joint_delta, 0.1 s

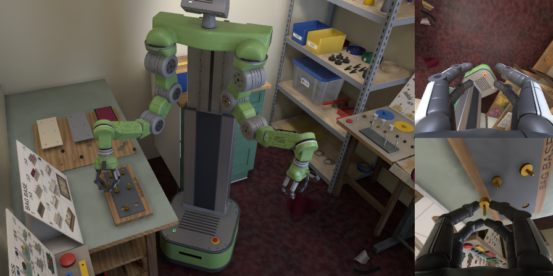R joints 19 -16 52 83 146 128 11, 510 -290 909, 32 10 -94, -32 95 0, 14, tips 18 -14 147, 18 17 146, -18 8 144, -18 -6 144. L joints 48 -28 82 63 111 159 -149, 326 472 945, 0 0 -100, 85 -52 0, 40, tips 18 28 147, 18 -28 146, -18 -28 146, -18 28 146. Torso joints 723. Base. Camera 1493 362 2031, -78 -18 -60, -26 97 4

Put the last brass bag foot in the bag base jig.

R422504482515498478570486t500505498i500491497m500499500r500501499 L500500500500500500500501i500500500m500500500r500500500 B500500500
